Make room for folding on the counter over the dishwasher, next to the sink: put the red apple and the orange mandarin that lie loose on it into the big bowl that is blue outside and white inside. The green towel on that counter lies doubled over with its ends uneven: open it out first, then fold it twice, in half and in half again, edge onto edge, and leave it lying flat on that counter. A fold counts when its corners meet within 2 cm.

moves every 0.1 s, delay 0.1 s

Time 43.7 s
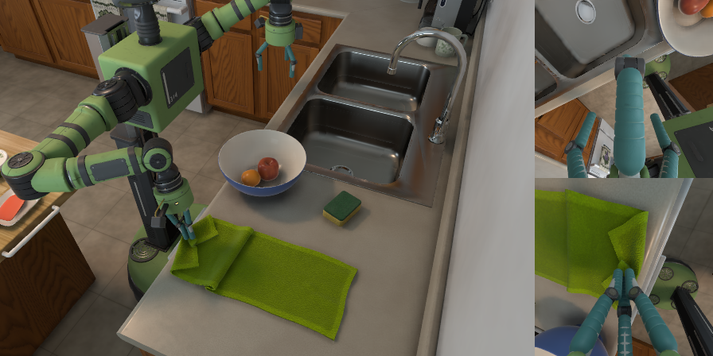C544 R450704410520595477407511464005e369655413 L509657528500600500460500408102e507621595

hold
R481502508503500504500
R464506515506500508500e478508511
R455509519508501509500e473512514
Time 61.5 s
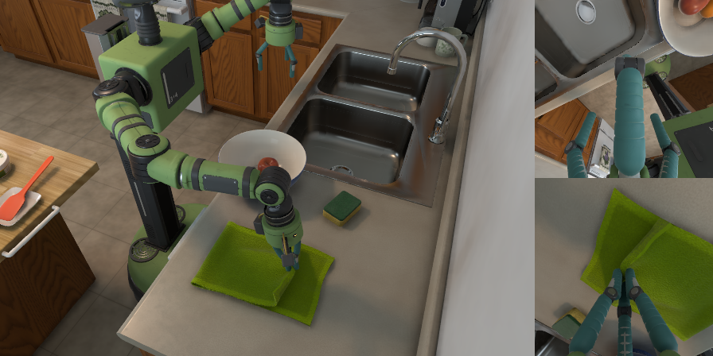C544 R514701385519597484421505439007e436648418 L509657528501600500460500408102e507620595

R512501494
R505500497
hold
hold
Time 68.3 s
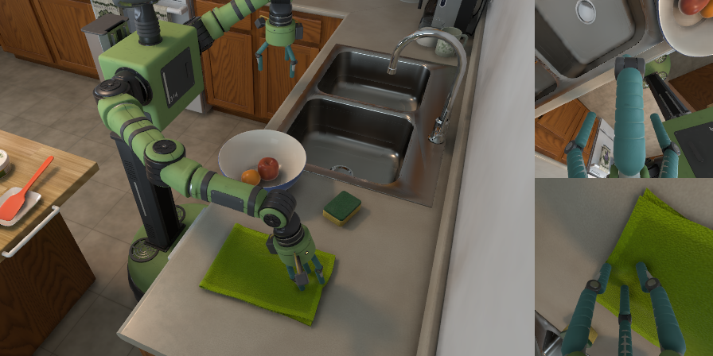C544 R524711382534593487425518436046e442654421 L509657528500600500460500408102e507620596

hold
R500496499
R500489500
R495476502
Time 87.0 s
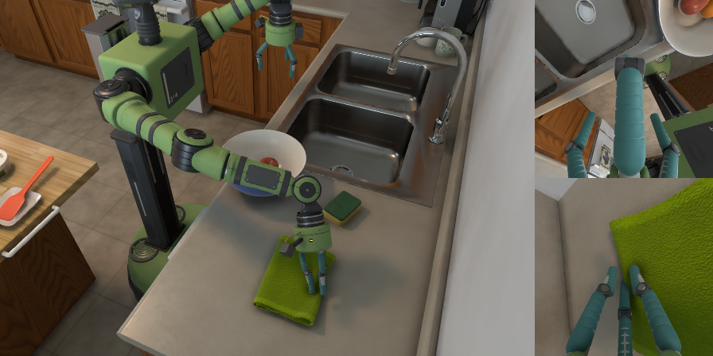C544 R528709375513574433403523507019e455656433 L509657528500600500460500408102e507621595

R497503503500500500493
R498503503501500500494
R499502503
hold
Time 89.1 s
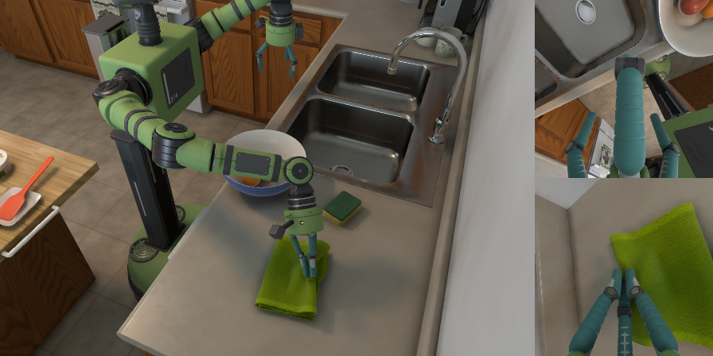C544 R522698379513574434403523507008e446645425 L509657528500600500460500408102e507621595

R490491506
hold
hold
hold
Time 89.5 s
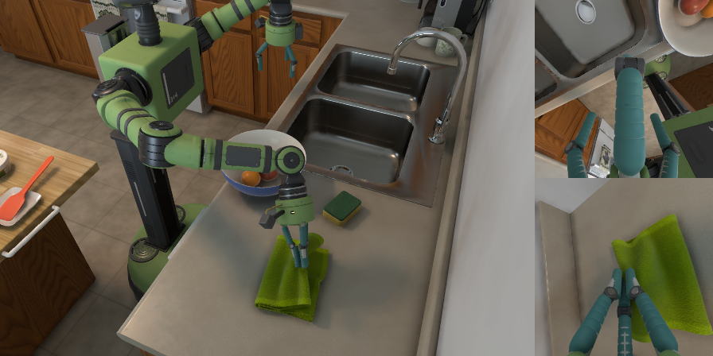C544 R518694382513574434403523507008e441642422 L509657528500600500460500408102e507621595

hold
hold
R506505501
R512510501
R516515501
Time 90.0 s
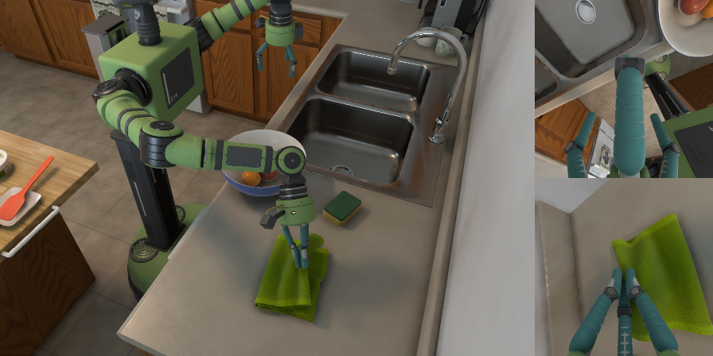C544 R519694382513574434403523507008e442642423 L509657528500600500460500408102e507621595

R516518500
R513519500
R509517499
R505511499
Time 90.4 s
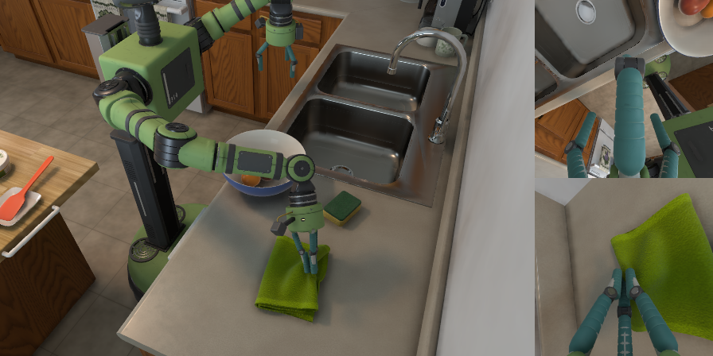C544 R524701382512574434403523507008e448646427 L509657528500600500460500408102e507621595

hold
hold
hold
R500497499500500500508
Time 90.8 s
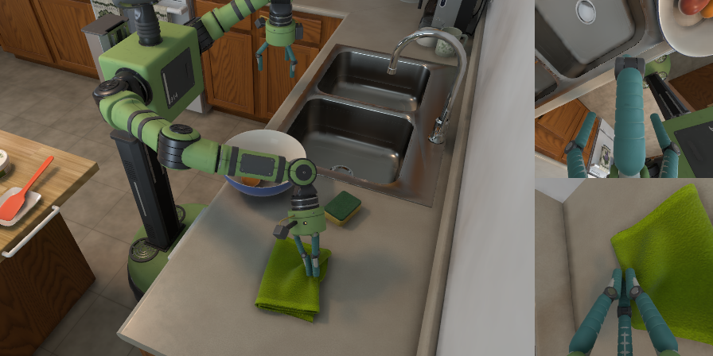C544 R525703382513574434403523507008e450648428 L509657528500600500460500408102e507621595

R501494498500500500533
R502491496
R502488496
R499483498
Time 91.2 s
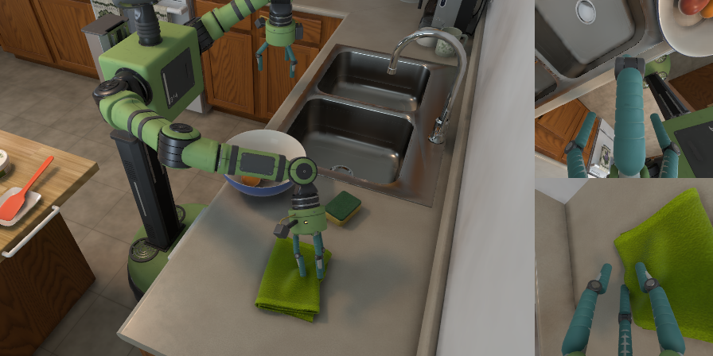C544 R526701381513574434403523507041e450648428 L509657528500600500460500408102e507621595

R495478501
R488469505503499501500
R482462509507498502500
R474462512513496504503
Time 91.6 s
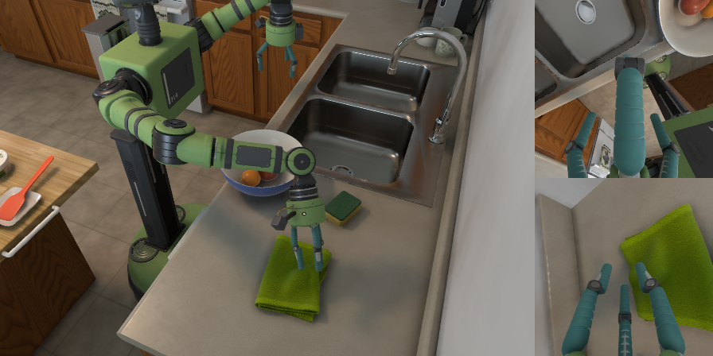C544 R523692381513575435403522506041e448644427 L509657528500600500460500408102e507621595

R468468515517494506507
R463476517519493506500e467481483
R460481519520493507504
R458485520520493507500
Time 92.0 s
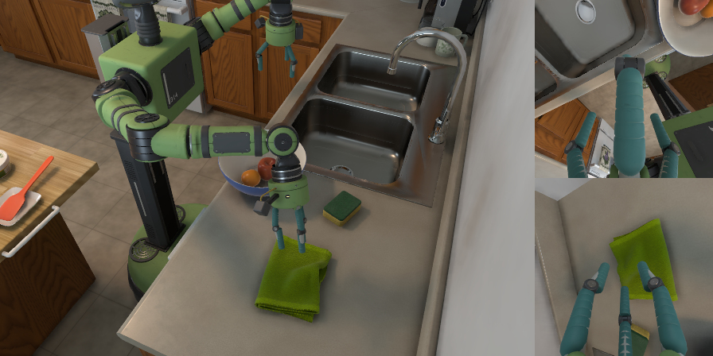C544 R512681387512587452401515503050e437636421 L509657528500600500460500408102e507621595

R457487521521493507504
R455489525521493507500
R453490528521493507504
R453492530520493507500
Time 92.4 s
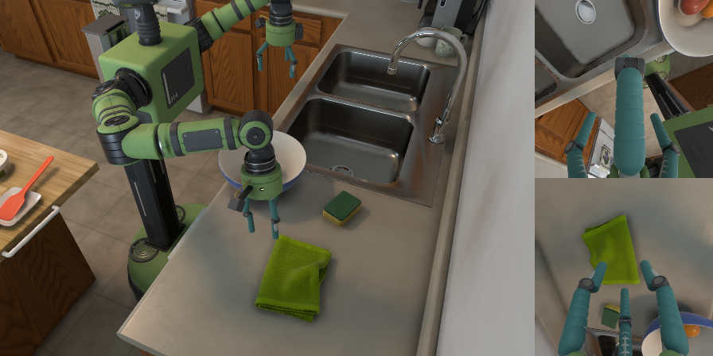C544 R497676395508597476400507497058e425633416 L509657528500600500460500408102e507621595

R455492528518494507500
R465495522515495506500
R476496515511497504500
R487498508507498503500
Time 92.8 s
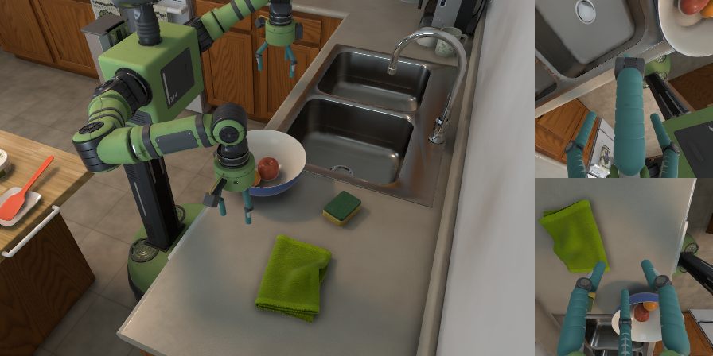C544 R482673404502600496400502491060e414634412 L509657528500600500460500408102e507621595

hold
hold
hold
R506503497499498499500
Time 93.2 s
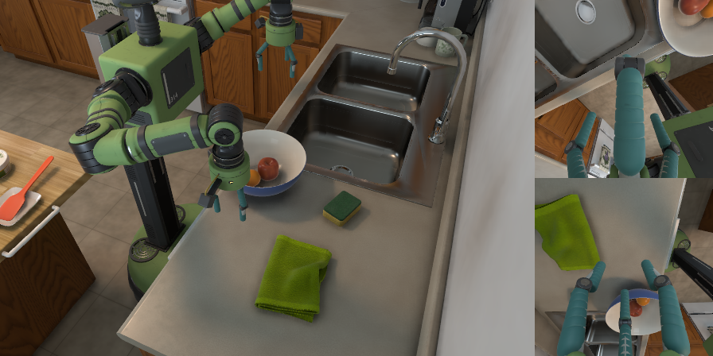C544 R480673405500600500401500489060e413635411 L509657528500600500460500408102e507621595

R512505494497495497500
R523508489495491494500
R532510484494487492500
R539513480493484490500e516503503
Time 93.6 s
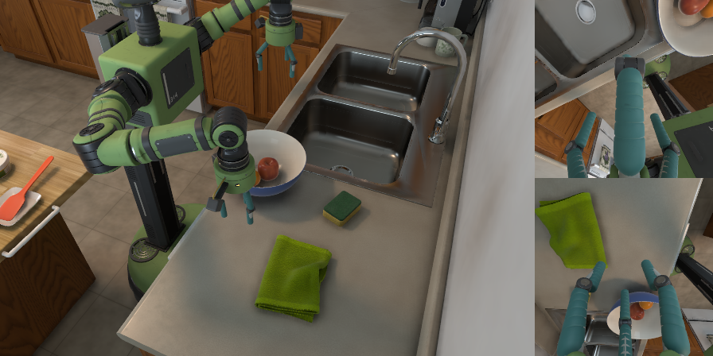C544 R485674402505600497402504482060e414635412 L509657528500600500460500408102e507621595

R543514477492483489500e519503504
R546515476492483489500
R547514477492482489497
R545515479492482488497
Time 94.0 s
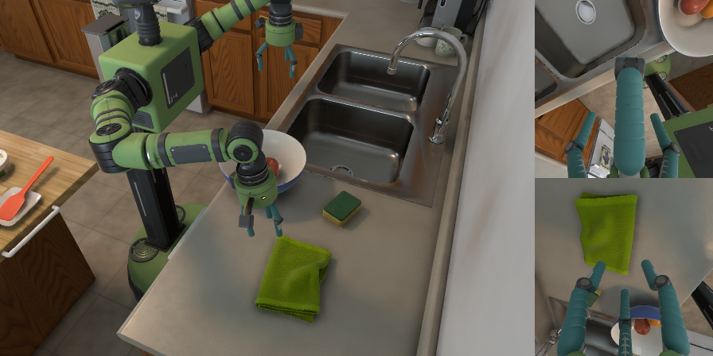C544 R500679395518598491409513462060e421636413 L509657528501600500460500408102e507621595

R542516482491482488500
R540518484491483488500
R538520485492483489500
R538526486493485490500
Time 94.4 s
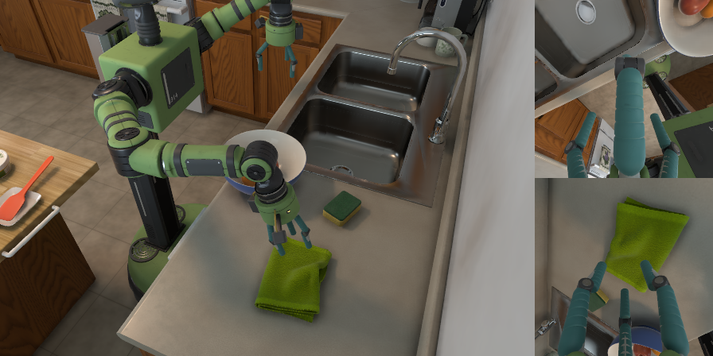C544 R515685388534593487422520441057e429641415 L509657528501600500460500408102e507621595

R536533487495489492500
R529540490496493495500
R521543493
R511537496
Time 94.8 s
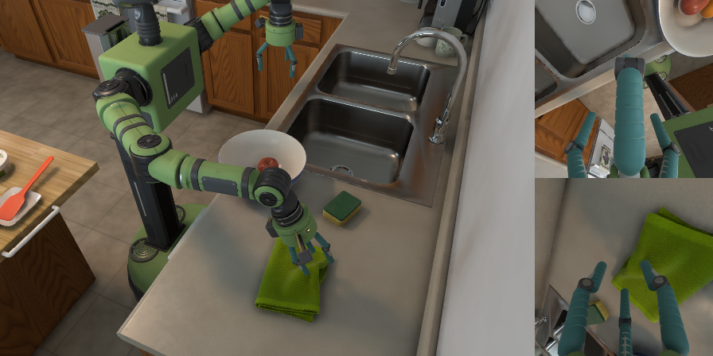C544 R527697384543590487432522430057e437648418 L509657528500600500460500408102e507621595

R505528498
R501520499
R500515500500501499510
R500510500
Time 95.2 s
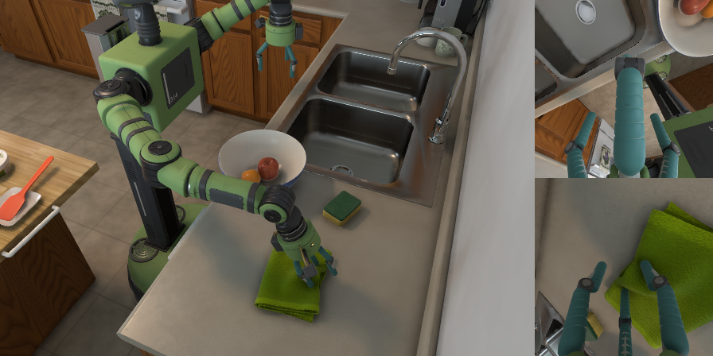C544 R529707384543589487432523430057e440654420 L509657528500600500460500408102e507621595

R501505499500500500520
R502504499
R502503499500500501511
R502503499
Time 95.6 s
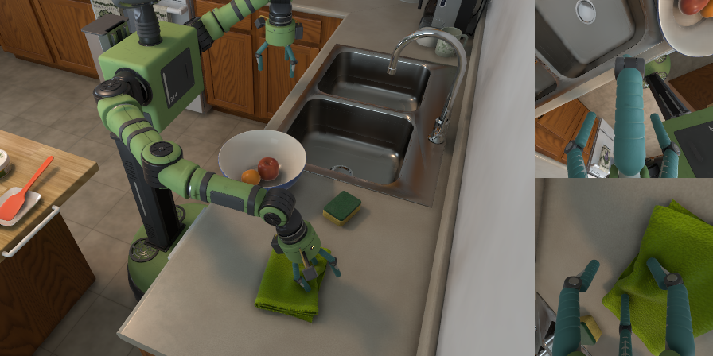C544 R529709383544589486432523430079e441655420 L509657528500600500460500408102e507621595

R502503499
hold
hold
hold
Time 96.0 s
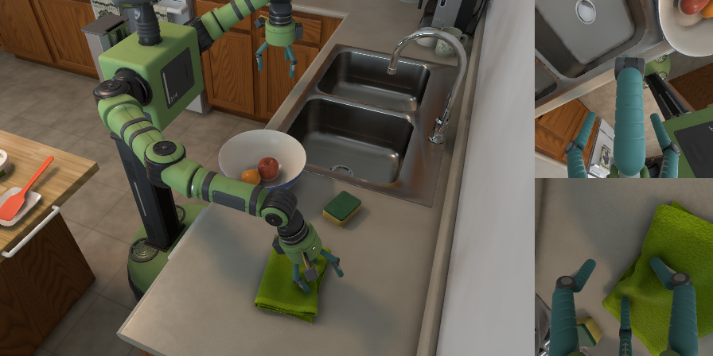C544 R530709383543589486432522430086e442655422 L509657529500600500460500408102e507621595

R502503499500500500508
R503503498500500500515
R504504498
R504504498
hold
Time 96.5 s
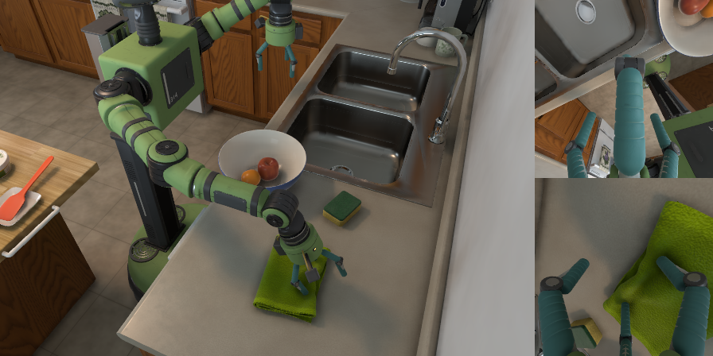C544 R531710383543589486432522430101e444656423 L509657528500600500460500408102e507621595

hold
hold
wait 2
R501492500
R499480500
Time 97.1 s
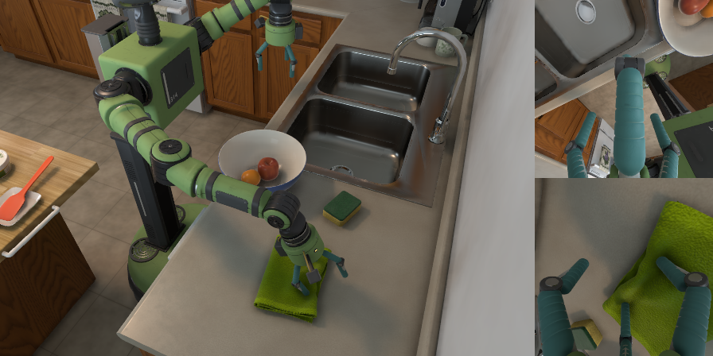C544 R531710383543589486432522430101e445656424 L509657529500600500460500408102e507621595

R494464501501500500500
R486454503502502502497
R474454506504506506500
R462462509506511511495
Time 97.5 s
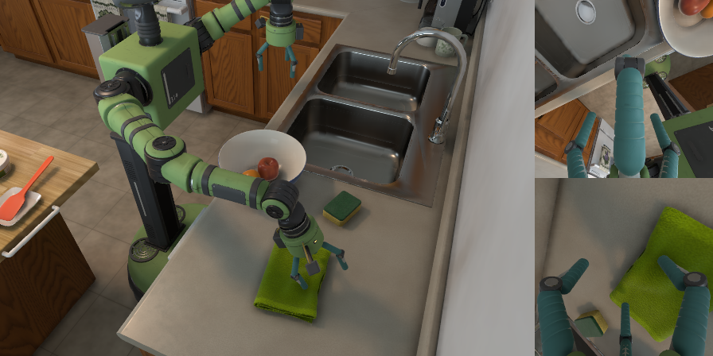C544 R529700383542590487431522431099e442651421 L509657528500600500460500408102e507621595

R452472511508513515500
R446478513509514516494
R441482516509513516500e468482487
R438483519508513515495e465484486
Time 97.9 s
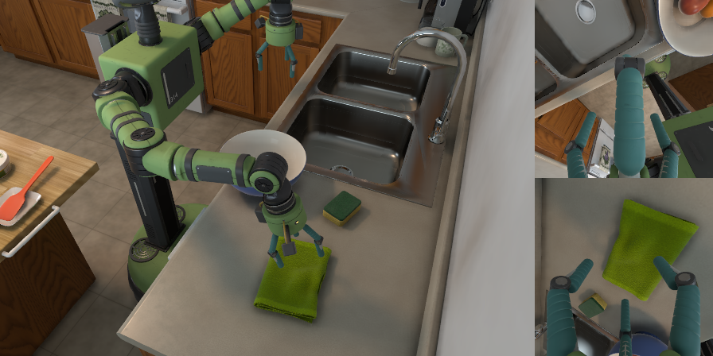C544 R514688386527596489419516443089e434642417 L509657528500600500460500408102e507621595

R439485521508513515500e465486489
R443486520508512515500e471490492
R456489516507510512500e481496494
R471492510505507509500e489497497
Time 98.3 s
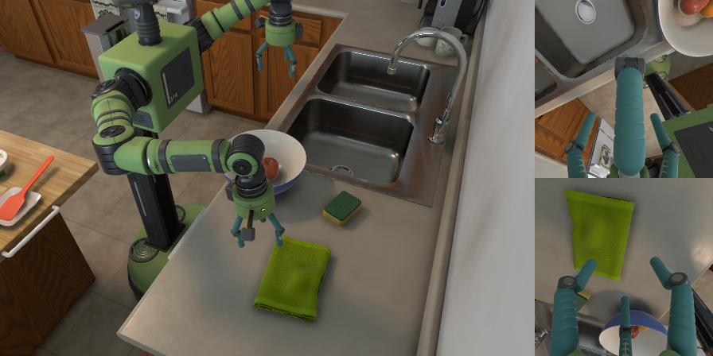C544 R493682393509600495410506458084e421637413 L509657528500600500460500408102e507621595

R485496505503504506500
R494499502502502503497
hold
hold
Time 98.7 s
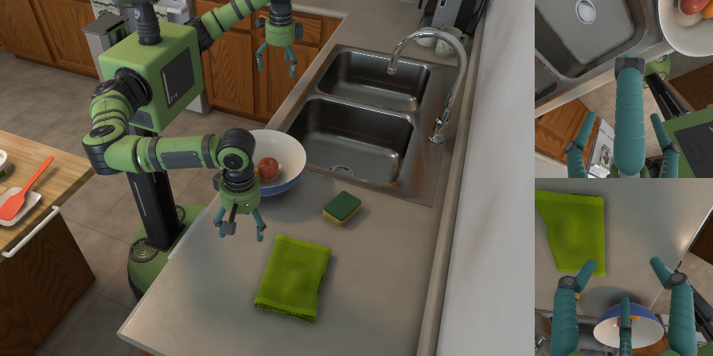C544 R485680396500600500407500464081e418637412 L509657528500600500460500408102e507620595

R500500500
hold
hold
hold
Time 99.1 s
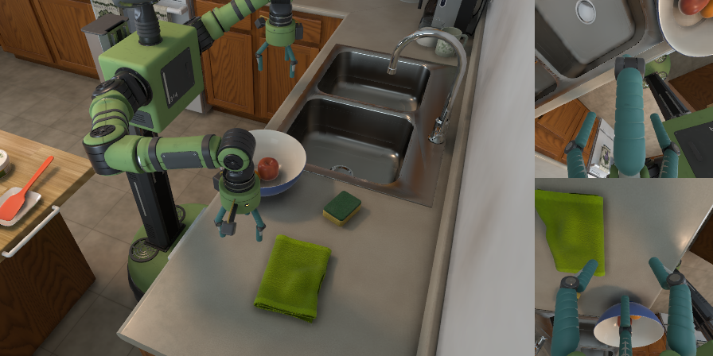C544 R485680396500600500407500464081e418637412 L509657528500600500460500408102e507620596

hold
hold
hold
hold
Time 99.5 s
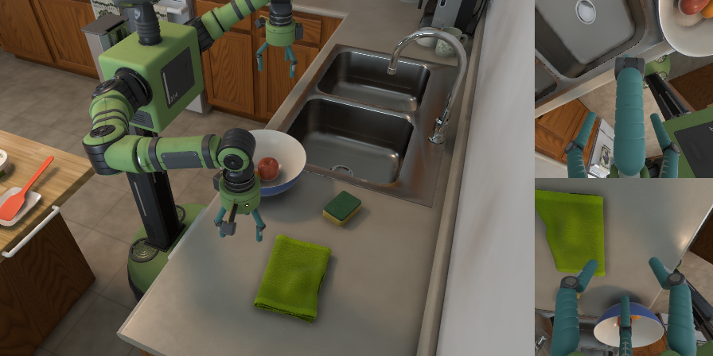C544 R485680396500600500407500464081e418637412 L509657528500600500460500408102e507620596

done
